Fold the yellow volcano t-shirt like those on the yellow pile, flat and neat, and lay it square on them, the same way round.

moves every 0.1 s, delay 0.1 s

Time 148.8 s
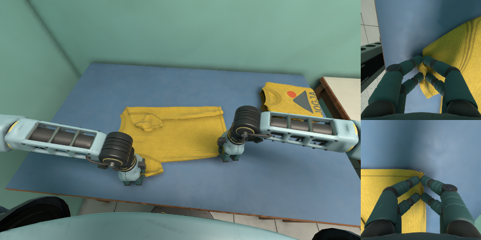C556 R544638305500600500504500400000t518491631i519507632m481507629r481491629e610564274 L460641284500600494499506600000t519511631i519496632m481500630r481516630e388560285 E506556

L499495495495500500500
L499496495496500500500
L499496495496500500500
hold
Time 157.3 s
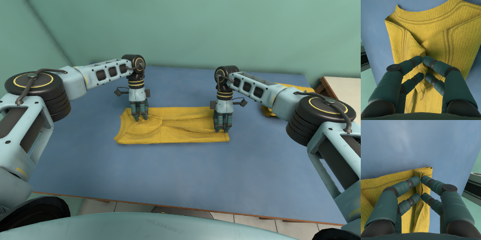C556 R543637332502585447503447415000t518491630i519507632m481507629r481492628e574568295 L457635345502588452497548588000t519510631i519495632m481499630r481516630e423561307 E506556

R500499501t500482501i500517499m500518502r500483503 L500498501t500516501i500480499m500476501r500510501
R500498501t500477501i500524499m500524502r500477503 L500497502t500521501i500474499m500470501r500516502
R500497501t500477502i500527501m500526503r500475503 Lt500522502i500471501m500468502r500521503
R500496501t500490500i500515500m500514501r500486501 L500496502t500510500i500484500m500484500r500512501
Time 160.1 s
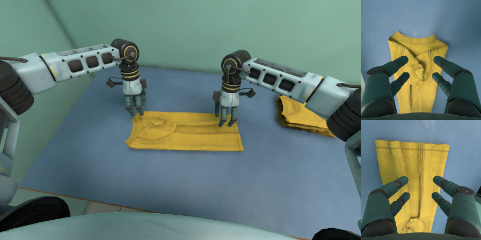C556 R542623335501596474504474404045t518469631i519530631m481530631r481470631e590558291 L456621346501597474497526596045t519531631i519469631m481469631r481531631e408551302 E506556

B523527527
B512513513
hold
hold
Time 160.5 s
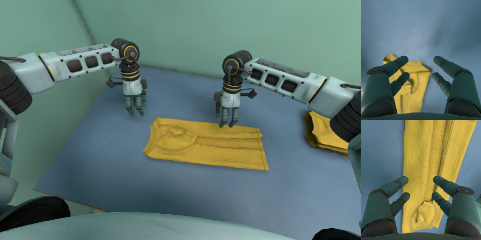C556 R544623334502597474504474404045t518469631i519530631m481530631r481470631e593558289 L458620345501597474497526597045t519531631i519469631m481469631r481531631e410551301 E506556

hold
hold
hold
hold
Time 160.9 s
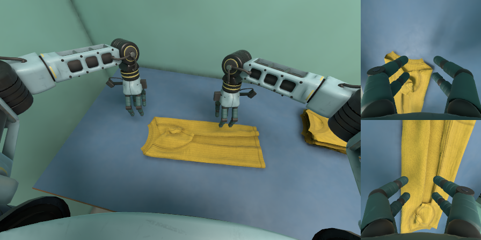C556 R542623335501597474504474404045t518469631i519530631m481530631r481470631e591558291 L457620346501597474497526597045t519531631i519469631m481469631r481531631e408551302 E506556

hold
hold
hold
hold
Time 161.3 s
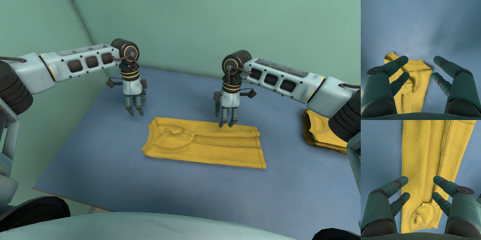C556 R543623335501597474504474404045t518469631i519530631m481530631r481470631e591558291 L457620346501597474497526597045t519531631i519469631m481469631r481531631e408551302 E506556

hold
hold
R499498496501499500500t500503500i500496500m500497500r500504500 L502499499501502500500t500496500i500504500m500503500r500497500
R497497494501497500500t500504499i500493499m500493499r500507499 L504500499501504500500t500495500i500505500m500505500r500495500
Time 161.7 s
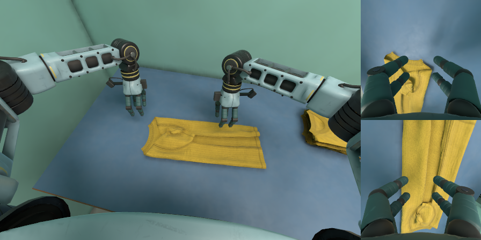C556 R543623334501597474504474404044t518470631i519530631m481530631r481470631e591558290 L457620346501597474497526597044t519530631i519470631m481469631r481531631e408551302 E506556

R495496491502495501500t500515496i500477493m500477493r500523493 L505500500502506499500t500499500i500501500m500501500r500498500
R494496490502494501500t500505500i500492499m500493499r500508499 L506500500502507499500t500492498i500513497m500513497r500487497
R492495489502494501500t500515496i500479493m500479493r500521493 L507500500502508499500t500499500i500502500m500501500r500499500
R491495488503494501500t500494502i500510503m500510503r500490503 L508501500503510499500t500491498i500514497m500513497r500487497
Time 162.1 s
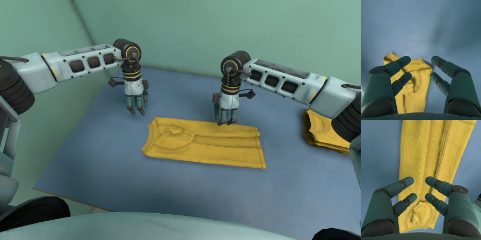C556 R541622332502597476510476403018t518480629i519515628m481515628r481485628e592558290 L459621347500597476505524597030t519524630i519478630m481477630r481523630e409551303 E506556

R490495487503493501500 L509501501503511499500t500502501i500496501m500497501r500503501
R489495486503492502500 L509501501504512498500
R488495486503491502500 L510501501504512498500
R487495485503490502500 L510501501504513498500
